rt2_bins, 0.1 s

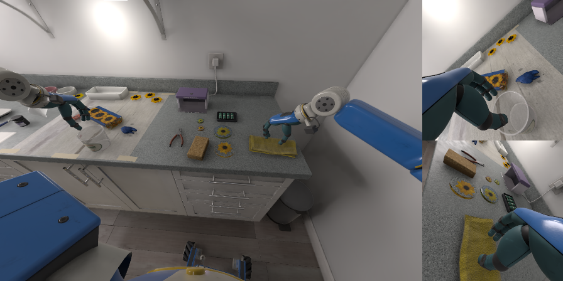R 586 -148 60, -3 -6 -100, 56 83 -6, 41, tips 15 19 124, 21 75 125, 4 75 125. L 445 582 134, 0 0 -100, -93 -37 0, 42, tips 15 -18 124, 21 -75 125, 4 -75 125. Base. Head 12 45. Camera 132 18 461, 69 15 -71, 21 -98 0

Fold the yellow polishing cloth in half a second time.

0 129 134 128 127 128 142 145 128 128 128 128 128 128 128 128 128 128 128 128 128 128 128 144 128 128 128 128 128 128 128 128 128 128 128 128 128 128
